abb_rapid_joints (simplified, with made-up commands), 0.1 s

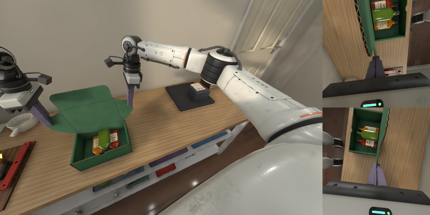R joints 93 21 -86 64 -81 85 -42, 584 -86 194, 2 24 -97, 100 -9 0, 2. L joints 104 23 -110 54 -76 88 -67, 613 249 194, 1 10 -99, -100 8 0, 2. Torso joints 395. Base. Head -27 43. Camera 144 -38 549, 65 -33 -69, -46 -89 0
T_ROB_R: MoveAbsJ [92.8,21.3,-85.9,63.9,-80.7,85.4,-42.2], v10, fine, tool0;
T_ROB_R: g_MoveTo 1.8;
T_ROB_L: MoveAbsJ [104.2,23.0,-110.4,53.8,-76.4,88.5,-66.8], v10, fine, tool0;
T_ROB_L: g_MoveTo 1.8;
Set_torso [395.1];
Set_base [0.0,0.0,0.0];
Set_head [-27.4,43.3];

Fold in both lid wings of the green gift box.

T_ROB_R: MoveAbsJ [93.0,22.9,-86.2,68.0,-81.5,84.1,-34.9], v200, fine, tool0;
T_ROB_R: g_MoveTo 0.0;
T_ROB_L: MoveAbsJ [104.7,23.7,-110.6,55.1,-76.1,88.8,-61.2], v60, fine, tool0;
T_ROB_L: g_MoveTo 0.0;
